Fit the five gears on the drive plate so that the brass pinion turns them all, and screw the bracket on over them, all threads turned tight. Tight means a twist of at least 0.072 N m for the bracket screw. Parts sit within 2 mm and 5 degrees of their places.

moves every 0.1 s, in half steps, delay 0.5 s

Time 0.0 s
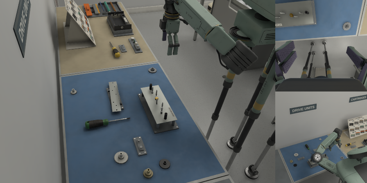C541 R541640495500600500480500598120e594610429

hold
B503503502
B511511507
B521521514
B529529519
B533533521
B533532520
B527526517
B518518512
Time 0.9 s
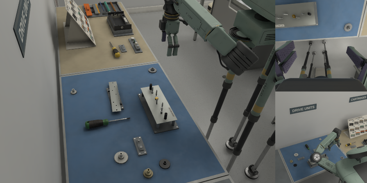C541 R539640491500600500479500598120e593610426

hold
hold
hold
hold
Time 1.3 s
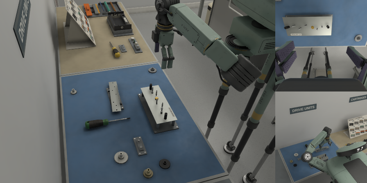C541 R530640466500600500473500596120e588610406

hold
hold
R498502498500500500460
R489508479500496500460
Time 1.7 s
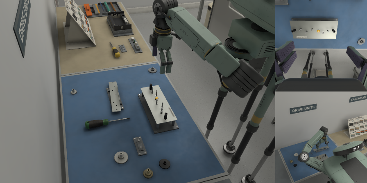C541 R529640461500600500472500596120e587610399

R478518457500492500460
R467530430500486500460
R460536414500482500460
R455540406500480500460
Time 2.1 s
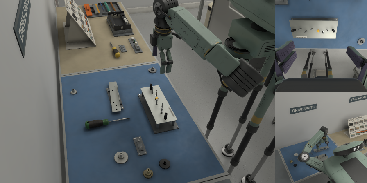C541 R529640461500600500472500596120e587610399

R453540404500482500460
R453542404498482500460e518506493
R453544404498480502460e520488499
R456544408498480502466e510500496
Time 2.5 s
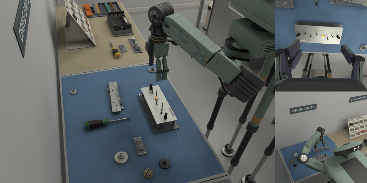C541 R523645448500600500463500593089e590615396

R454550408498482502500e496520494
R454556412498484502500
R456560412498482502500
R456560412500482502500
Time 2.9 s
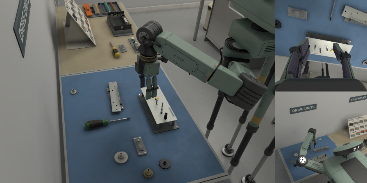C541 R514653430501600501453500588057e591619394

R456558414500482500500
R456558414498482500500
R458558418498484502500
R467546434498488502500
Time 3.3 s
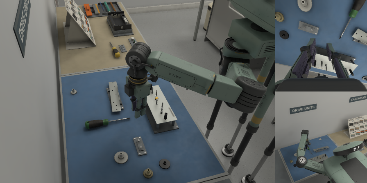C541 R505664412501600500442500581028e591622393

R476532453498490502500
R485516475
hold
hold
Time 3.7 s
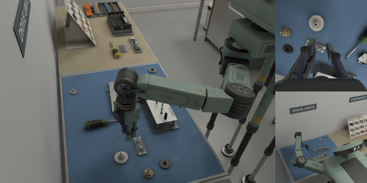C541 R496676393501600501431500573028e586628393

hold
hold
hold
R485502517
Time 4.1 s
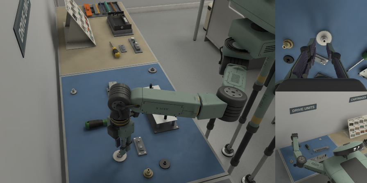C541 R492682385500600500427500569028e581633393

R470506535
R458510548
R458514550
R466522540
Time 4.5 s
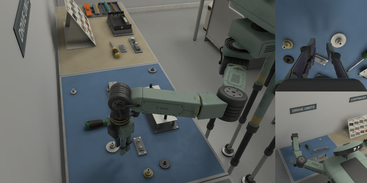C541 R492682385500600500428500569028e581632393

R481532523
R492536508
R498532504
R500520502
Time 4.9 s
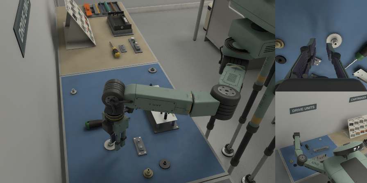C541 R486683392500600500428500569028e577633395

hold
hold
R500492502
R498472506
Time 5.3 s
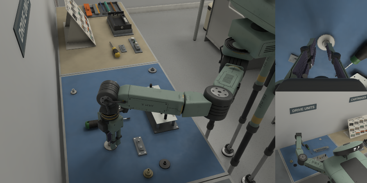C541 R482689397500600500427500569028e572636397

R489458513
R487460517
R491474514
hold
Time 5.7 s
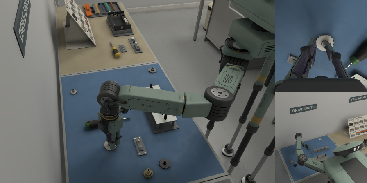C541 R482689397499600500427499569027e572636397

hold
hold
R500524500
R500544500
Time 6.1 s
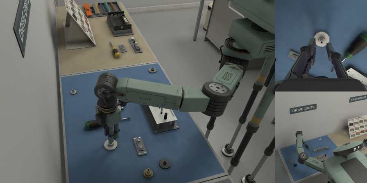C541 R480682400500600500428500569028e570633399

R500550498
R500538500
R500522500
hold
hold
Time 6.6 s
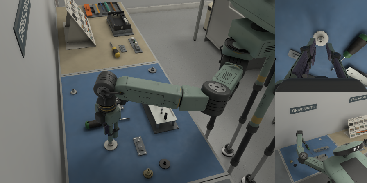C541 R480683400500600500427500569028e569633399

hold
R500500500500500500481
hold
hold
